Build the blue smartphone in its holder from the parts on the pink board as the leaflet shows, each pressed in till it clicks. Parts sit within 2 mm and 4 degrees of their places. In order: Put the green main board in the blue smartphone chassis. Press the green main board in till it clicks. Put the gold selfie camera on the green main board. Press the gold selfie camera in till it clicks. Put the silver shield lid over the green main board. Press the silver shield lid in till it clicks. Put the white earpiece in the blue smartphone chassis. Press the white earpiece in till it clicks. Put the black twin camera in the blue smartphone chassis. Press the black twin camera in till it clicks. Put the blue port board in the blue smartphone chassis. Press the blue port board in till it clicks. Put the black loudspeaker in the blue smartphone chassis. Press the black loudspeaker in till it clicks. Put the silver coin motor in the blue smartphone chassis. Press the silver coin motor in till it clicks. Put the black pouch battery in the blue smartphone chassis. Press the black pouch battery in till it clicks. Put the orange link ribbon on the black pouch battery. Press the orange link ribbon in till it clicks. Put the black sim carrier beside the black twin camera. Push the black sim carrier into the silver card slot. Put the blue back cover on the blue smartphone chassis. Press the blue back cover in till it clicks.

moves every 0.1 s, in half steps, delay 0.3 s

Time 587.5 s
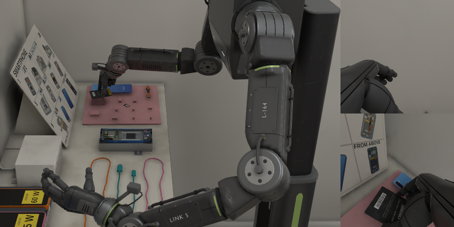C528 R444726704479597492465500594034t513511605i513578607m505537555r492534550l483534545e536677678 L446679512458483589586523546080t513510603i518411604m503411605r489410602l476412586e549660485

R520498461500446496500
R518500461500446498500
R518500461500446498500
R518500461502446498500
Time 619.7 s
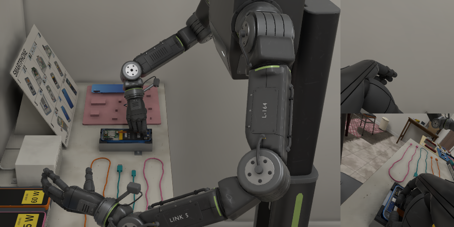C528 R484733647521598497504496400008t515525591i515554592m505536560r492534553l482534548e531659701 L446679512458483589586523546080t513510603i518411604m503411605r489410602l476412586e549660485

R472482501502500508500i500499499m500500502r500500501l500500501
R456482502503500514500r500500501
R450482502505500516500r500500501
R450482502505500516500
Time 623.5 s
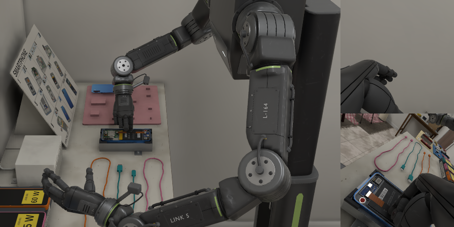C528 R472730646508600500504500400000t518536568i515535603m505537562r491534556l482532550e526660699 L446679511458483589586523546080t513510603i518411604m503411605r489410602l476412586e548660485

R502488504
R502478504i498508503
R502476502
R504480500i500499500
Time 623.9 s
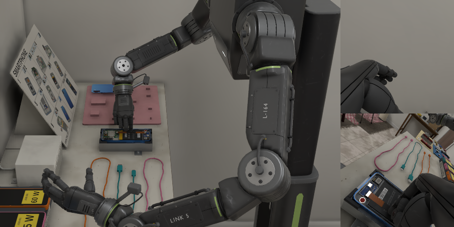C528 R472730647508600500504500400000t518536568i515537603m505537562r491534556l482532550e526660700 L446679512458483589586523546080t513510603i518411604m503411605r489410602l476412586e548660485

Ri500498499
hold
Ri500499500
hold
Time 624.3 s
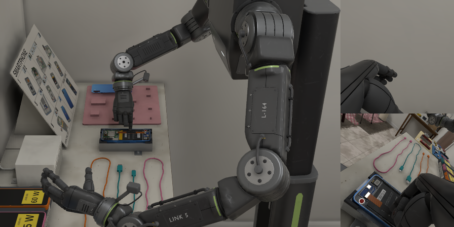C528 R472726647508600500504500400000t518537568i514541605m505537562r491534556l482532550e527658701 L446679512458483589586523546080t513510603i518411604m503411605r489410602l476412586e549660485

Ri500498500
Rt499500506i499505501
Rt498493524i498522503
Rt496472536i497539502l500501500
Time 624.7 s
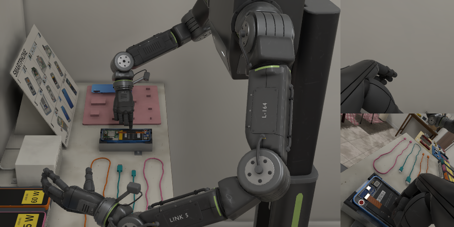C528 R472726647508600500504500400000t518537568i514540605m505537562r491534556l482532550e526658701 L445679512458483589586523546080t513510603i518411604m503411605r489410602l476412586e549660485

Rt496457528i499543498
Rt497462512i500530496l501501500
Rt499477499l501500500
hold
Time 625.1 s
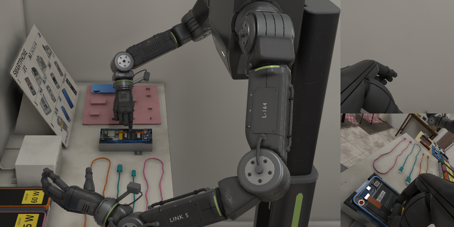C528 R472726647508600500504500400030t514513604i512575607m505537562r491534556l481533550e527658701 L446679512458483589586523546080t513510603i518411604m503411605r489410602l476412586e549660485

hold
hold
Rt500499500
hold
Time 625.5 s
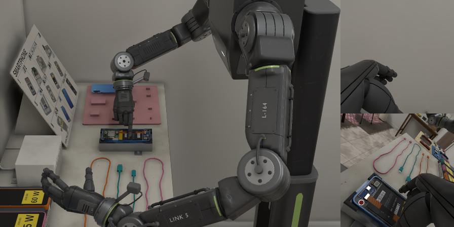C528 R472726647508600500504500400060t513489603i512587604m505537562r491534556l482533550e527658701 L446679512458483589586523546080t513510603i518411604m503411605r489410602l476412586e549660485

hold
R500498502500502500500
R500496504500508500500
R500492510500516500500
R501492516500526498500
R499494522500538498500t500502501i500497501
R499498528498548498500t500508501i500492499
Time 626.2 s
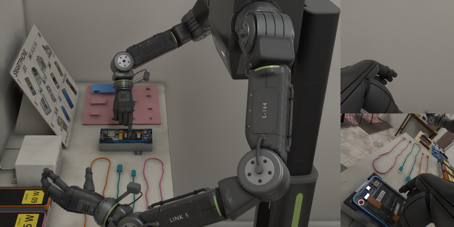C528 R472726647508600500500500400060t513489603i512587604m505537562r491534556l482533550e527658702 L445679512458483589586522546080t513510603i518411604m503411605r489410602l476412586e549660485

R500498534498558498500t500510498i500488493
R500500538498564498500t499511492i500489488
R500500542498568498500t500512487i501490488
R500500542498572498500t500511489i501490493
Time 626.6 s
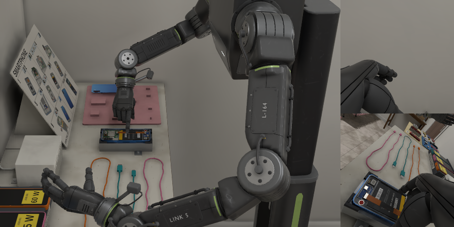C528 R471725651509600497476499403047t513497604i512577603m505537562r491534556l482533550e532655705 L446679512458483589586523546080t513510603i518411604m503411605r489410602l476412586e549660485

R500500542498572498500t501512493i501490497
R500498542498572498500t501510498i501490500
R500498542498572498500t501511499i500495500
R500500540496574500500i501495500
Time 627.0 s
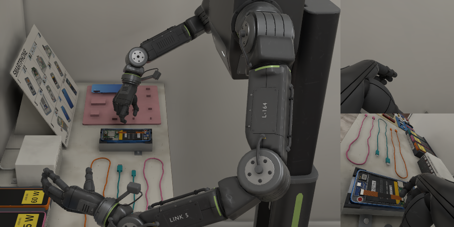C528 R471725658509599492441499420025t513512591i514564591m505537562r491534556l482533550e541652708 L446679512458483589586523545080t513510603i518411604m503411605r489410602l476412586e548660485

R500500540496574500500t499498499i500498499m500500499r500500499l500500499
R500500542496574500500t499494500i500498500m500500501
R500500542498572500500t501500500m500500501
R500500542498574500500t501503500
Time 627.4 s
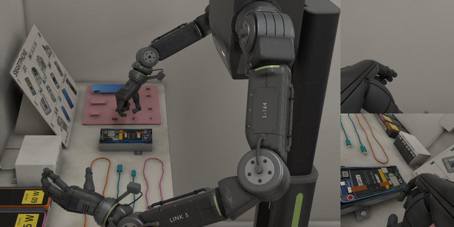C528 R470725664506599487413498450013t514521590i514557591m505537562r491534556l482533550e551652706 L446679512458483589586523546080t513510603i518411604m503411605r489410602l476412586e548660485

R502500542498574500500t501504500
R502500542498574500500t499500500i500498500
R502502542498574500500t500501500i501497499m500500498r500500499l500500499
R502502542500574502500t499500500i500499500m500500499r500500501l500500501
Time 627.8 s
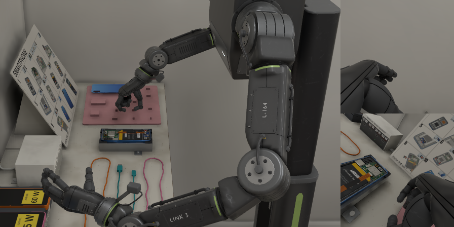C528 R470725671500599483401498489013t514521590i514556592m505536563r491534555l482533550e563660695 L446679512458483589586523546080t513510603i518411604m503411605r489410602l476412586e548660485

R502502542500574502500t501502500i500501500r500500501
R502500540498574502500t500501500m500500501
R502500538498574502500e495542400
R500500538498574502500e486532423
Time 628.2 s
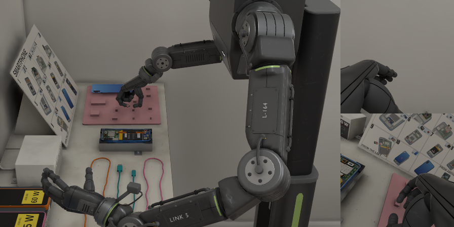C528 R469725677493598483403498525011t514521590i515555591m505536561r491533555l482533550e569670678 L446679512458483589586523546080t513510603i518411604m503411605r489410602l476412586e548660485

R500502538500574502500e481524443
R500502538500574502500e476522453
R500502538500574502500e470520463
R500500538500574502500e465518472
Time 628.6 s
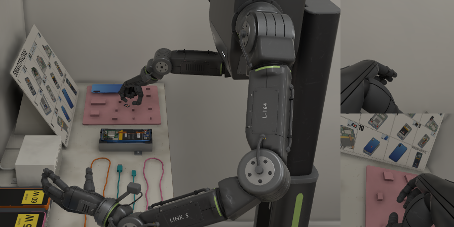C528 R469725685484598486425497566011t514522590i515556592m505536562r491533556l482533550e568676664 L446679512457483589586522546080t513510603i518411604m503411605r489410602l476412586e548660485

R498500538500574504500e459518482
R498500538500574504500e453516490
R498500538500574504500e447518484
R498498538502574504500e437520471
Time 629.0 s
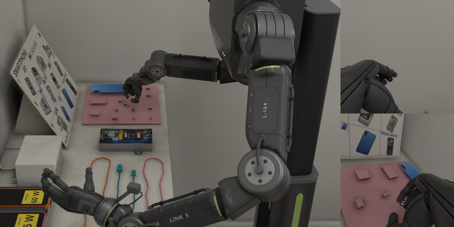C528 R469725691479598492453497588011t514522590i515556592m505536562r491533556l482533550e563678659 L446679512458483589586522546080t513510603i518411604m503411605r489410602l476412586e548660485

R498500536502574502500e428522459
R496500534502572502500
R496500532502568502500
R497504530502562502500e418512454
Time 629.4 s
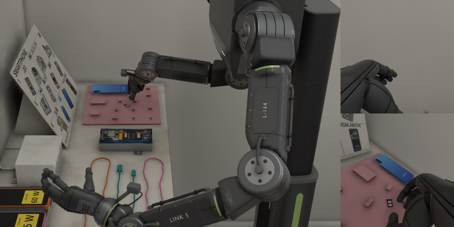C528 R469725698475597503497496600011t514522590i515556592m505536562r491533556l482533550e555681656 L446679512457483589586522546080t513510603i518411604m503411605r489410602l476412586e548660485

R497510526502554502500e418508450
R499524522500544500500
R499536514500536500500
R498542508
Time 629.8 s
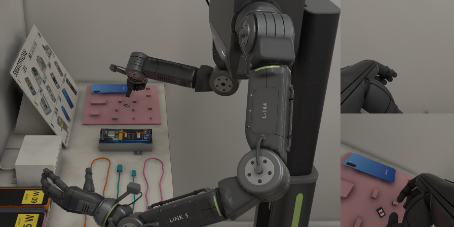C528 R468726703476596512529495595011t514522590i515556592m505536562r491533556l482533550e542684649 L445679512457483589586522546080t513510603i518411604m503411605r489410602l476412586e549660485

R500540504500512500500
R500528502
hold
hold
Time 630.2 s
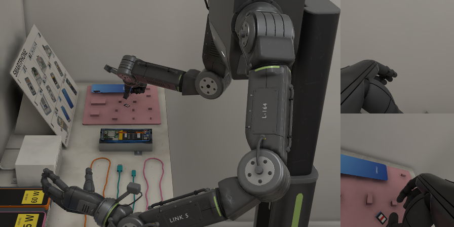C528 R468732706479596517547495588011t514522590i515556592m505536562r491533556l482533550e535684646 L445679512457483589586522546080t513510603i518411604m503411605r489410602l476412586e549660485

hold
hold
hold
hold
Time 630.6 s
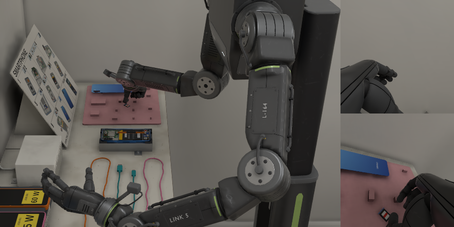C528 R468734706479596517548495588011t514522590i515556592m505536562r491533556l482533550e535684646 L446679512458483589586522546080t513510603i518411604m503411605r489410602l476412586e549660485

hold
R502500502
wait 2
R492506504500496500500
R484514507500492502500
R482524507500490502500
R488530507500492502500
R494530504
R498524502
R500516502
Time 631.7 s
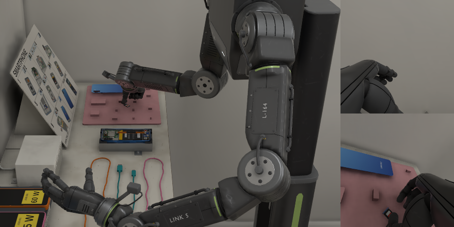C528 R465736707478596516544495590011t514522590i515556592m505536562r491533556l482533550e533684647 L446679512458483589586522546080t513510603i518411604m503411605r489410602l476412586e549660485

hold
hold
hold
hold
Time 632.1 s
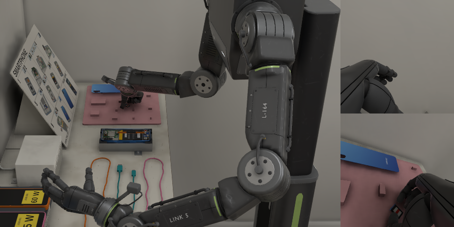C528 R465740707477596516543495590011t514522590i515556592m505536562r491533556l482533550e533684648 L446679512458483589586523546080t513510603i518411604m503411605r489410602l476412586e549660485

hold
R502500500498498500500
R504502500498498502500t501501500
hold
Rt500503500i500497500
Rt499505500i500495500
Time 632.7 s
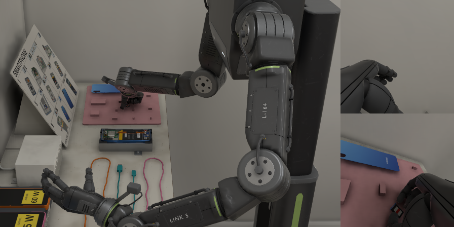C528 R465740707477596515542496590011t515523590i515556592m505536562r491533556l482533550e533684648 L446679512458483589586522546080t513510603i518411604m503411605r489410602l476412586e549660485

hold
R500500502i501495500
Rt500502500i501495500
Rt500502500i501495500
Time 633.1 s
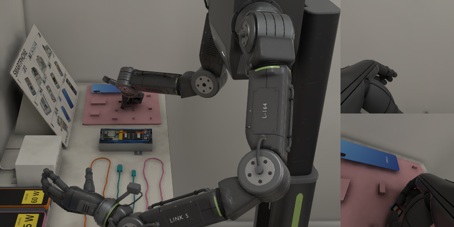C528 R465740707476596515542497591005t515526590i515552592m505536562r491533556l482533550e533684648 L446679512458483589586522546080t513510603i518411604m503411605r489410602l476412586e549660485

Rt500498500i500499499
Rt500501499i500497498m500500499r500500499l501500499
Rt500503498i500496497m500500497r500500497l501500498
R502502500t501504498
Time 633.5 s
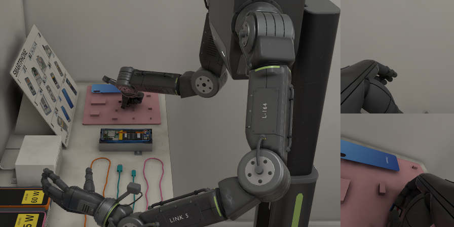C528 R465740707476596515542497591004t514526590i515549592m505536562r491533556l482533550e533684648 L446679512458483589586523546080t513510603i518411604m503411605r489410602l476412586e549660485

Ri501495498m500500497r500500497l501500498
Rm500500497l500500498
Rt500504499r500500498l500500498
Rm500500497r500500498l500500498
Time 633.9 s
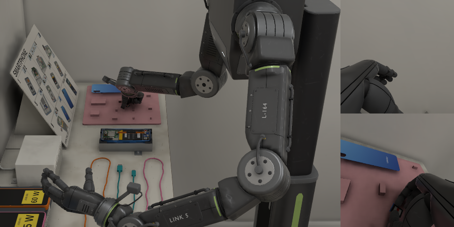C528 R465740707476596515542497591004t515526590i515549592m505537559r492533553l483533548e533684648 L446679512458483589586523546080t513510603i518411604m503411605r489410602l476412586e549660485

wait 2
R500488502m500501499r500501498l500501499
R500476500
R500458496500494500500
R501448488500488500500
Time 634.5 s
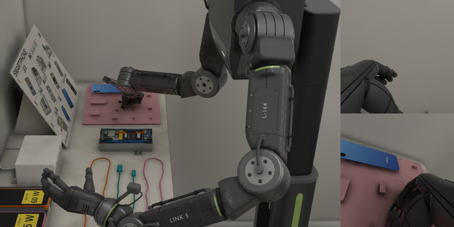C528 R465740707476596515542497591004t515526590i515549592m505537555r492533550l482533546e533684648 L446679512458483589586522546080t513510603i518411604m503411605r489410602l476412586e549660485

R501448476500480500500e534500502
R500454466500472498500e542500506
R500466456498466498500
R500474452498460498500
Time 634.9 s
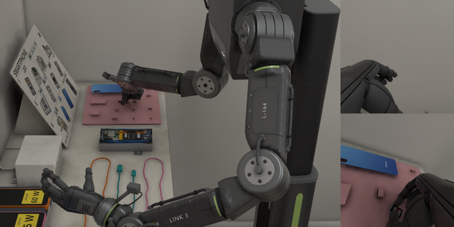C528 R465734706476596514539497592004t514526591i515548592m505538555r492534549l482534545e536684647 L445679512458483589586522546080t513510603i518411604m503411605r489410602l476412586e549660485

R498482448498458500500
R497484446498456500500e553494516
R497490446498458500500e551494522
R499494446498456500500
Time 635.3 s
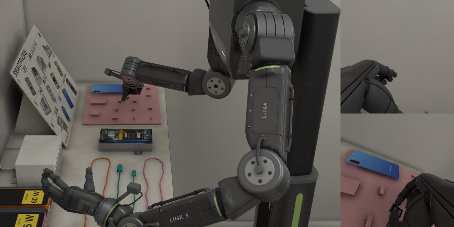C528 R465728699475596509521497598004t514526591i516548592m505538555r492534549l482534545e544684647 L446679512458483589586523546080t513510603i518411604m503411605r489410602l476412586e548660485

R500498448498456500500
R500500448500456498500
R497500446500458498500e536488534
R497500446500458500500e533486555
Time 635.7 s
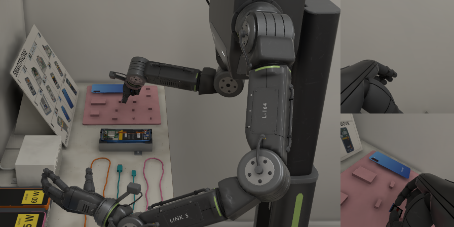C528 R464727689474596502497497600004t514526591i516548592m505538555r492534549l482534545e552683650 L446679512458483589586523546080t513510603i518411604m503411605r489410602l476412586e548660485

R497500446498456500500e529482571
R498500448498456500500e524480575
R498500448498456498500e517482563
R500500448498456498500
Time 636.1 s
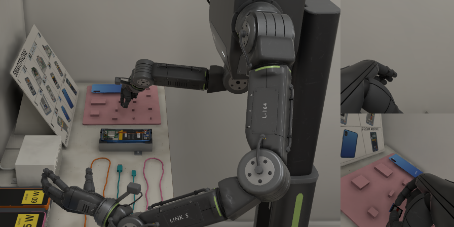C528 R463726680475597496473496596004t514526591i516548592m505538555r492534549l482534545e558681657 L446679512458483589586522546080t513510603i518411604m503411605r489410602l476412586e548660485

R497500446498456498500e511490526
R499500446498456498500
R497498446498458500500
R497498446500458500500
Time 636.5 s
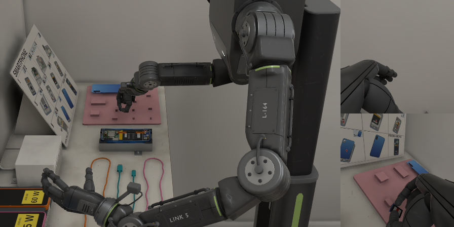C528 R463727670478597489447497585004t514526591i516548592m505538555r492534549l482534545e560678666 L446679512458483589586522546080t513510603i518411604m503411605r489410602l476412586e548660485

R498500448500458500500
R497500446500456498500t501505497r500501499l500501499
R497500446500456498500
R497498446500456498500
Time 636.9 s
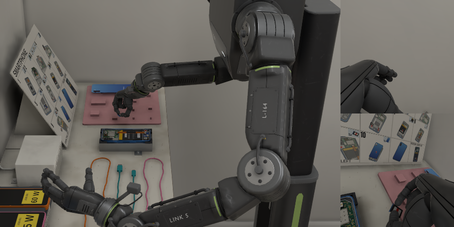C528 R462726662481597485431498572004t514526591i516548592m505538555r492534549l482534545e561677669 L446679512458483589586522546080t513510603i518411604m503411605r489410602l476412586e548660485

R497498446498456500500
R497498446498456500500
R497498446498456500500
R495498446500458500500
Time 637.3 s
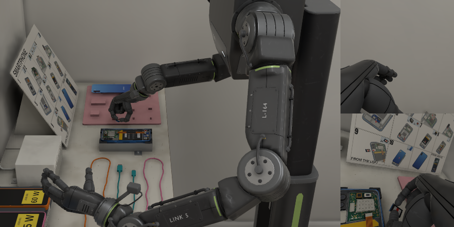C528 R462727653486597482415498553004t515526590i515548592m505538555r492535548l482535544e559675674 L446679512458483589586522546080t513510603i518411604m503411605r489410602l476412586e548660485

R495498446500458500500e460490538
R495500446500456500500
R498498448500456500500
R498500448500458498500
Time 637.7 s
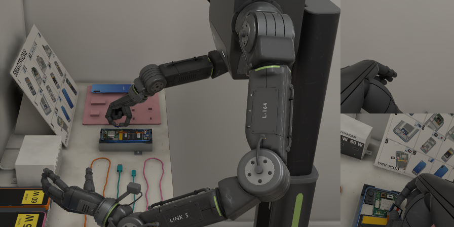C528 R461727644491597479405498531004t515526590i515548592m505538555r492535548l482535544e554674680 L446679512458483589586522546080t513510603i518411604m503411605r489410602l476412586e548660485

R498500452500462498500
R496504456500466500500
R498514464500470500500
R499526472498476500500
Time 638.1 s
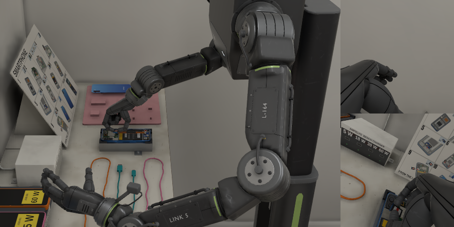C528 R461727635497598478400499508004t515526590i515548592m505538555r492535548l482535544e547673685 L446679512458483589586522546080t513510603i518411604m503411605r489410602l476412586e548660485

R499532482498484500500
R502532492t500504499r500501500
R502524500
R502514506
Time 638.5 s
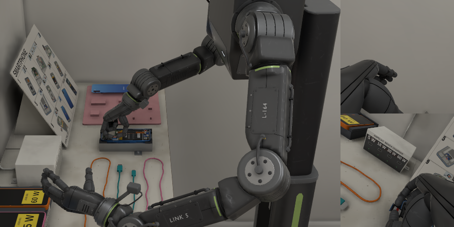C528 R460730628501598478400499491004t515526590i515548592m505538555r492535548l482535544e542673685 L446679512458483589586522546080t513510603i518411604m503411605r489410602l476412586e549660485

hold
R500500506
hold
hold
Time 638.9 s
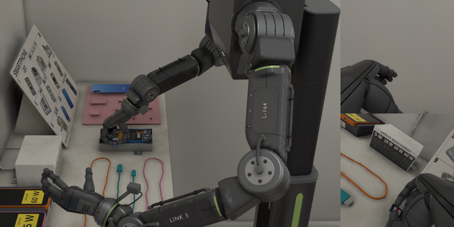C528 R460733628501598478401499489004t515526591i515548592m505538555r492536548l482535544e542673685 L446679512458483589586523546080t513510603i518411604m503411605r489410602l476412586e549660485

hold
R504500502500502498500
R504502504500502496500
R504502506
R502500508498500496500
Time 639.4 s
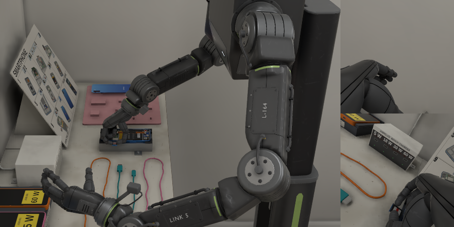C528 R460733629501598478401499489004t515526591i515548592m505538555r492536548l482535544e542673685 L446679512458483589586523546080t513510603i518411604m503411605r489410602l476412586e549660485

R502498508
R502498508
R502500506500500500500
R502500506
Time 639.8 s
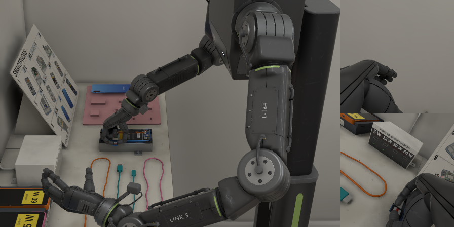C528 R460734630503597477401501490004t515526591i515548592m505538555r492536548l482535544e541672686 L446679512458483589586522546080t513510603i518411604m503411605r489410602l476412586e549660485

hold
hold
Rt500505498
hold
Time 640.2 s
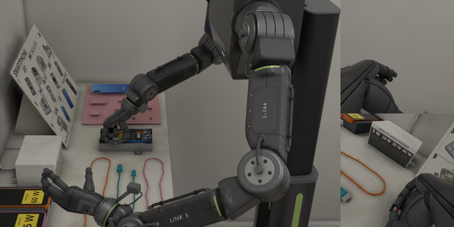C528 R461734631503597477401501490004t515526591i515548592m505538555r492536548l482535544e541672687 L446679512458483589586523546080t513510603i518411604m503411605r489410602l476412586e549660485

hold
R500498504
R500498506
R500498508
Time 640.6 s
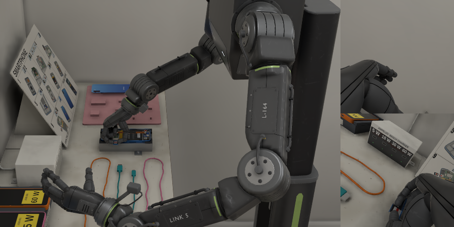C528 R461734631503597477401501490004t515526591i515548592m505538555r492536548l482535544e541672687 L446679512458483589586523546080t513510603i518411604m503411605r489410602l476412586e549660485

R502500508t500504498i500497498
R502500506t500501499i500499499
Rt500499500i500501500
Rt499498500i500501500
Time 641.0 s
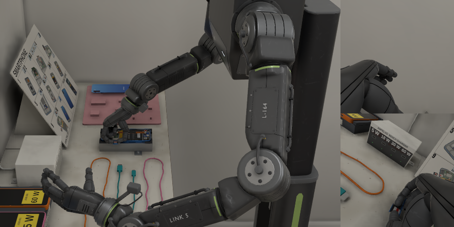C528 R460733631503597477401501490004t515526591i515548592m505538555r492536548l482535544e541671687 L446679512458483589586523546080t513510603i518411604m503411605r489410602l476412586e549660485

Rt499497500i500502500
Rt499496500i500503500
Rt498494501i499506500m500500501r500500501l500500501
Rt498495501m500499504r500499504l500499503
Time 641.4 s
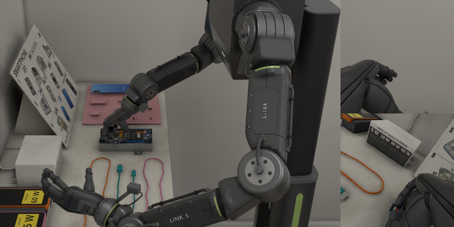C528 R460734632503597477401501490005t516525590i515549592m505538555r492536548l482535544e541671687 L446679512458483589586522546080t513510603i518411604m503411605r489410602l476412586e549660485

Rm500499506
R502494502m500500505r499501503l501498504
R502488502t497498501i500501500m500500503r500498503
R504484496504502502500m500500502r500498503
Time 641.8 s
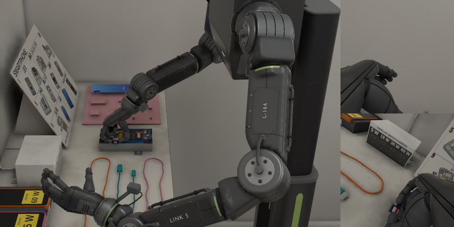C528 R460733632503597477401501490012t515521590i514555592m505537558r492535551l481534546e541671687 L446679512458483589586522546080t513510603i518411604m503411605r489410602l476412586e549660485

R503482488510504502500r500499502l500500501
R505482480516508503500t500502500r500500501l500500501
R505480476518508503500t501504500
R505482476518508503500t502504499
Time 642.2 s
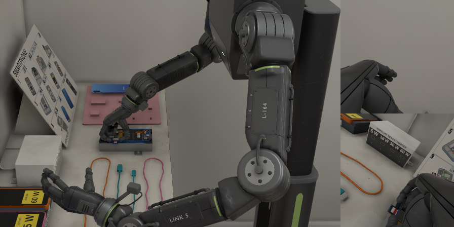C528 R461732631503598479400501491015t513519591i514556592m505536562r492533555l482533549e542672687 L446679512458483589586523546080t513510603i518411604m503411605r489410602l476412586e548660485

R505484480516508503500
R503488488
hold
hold
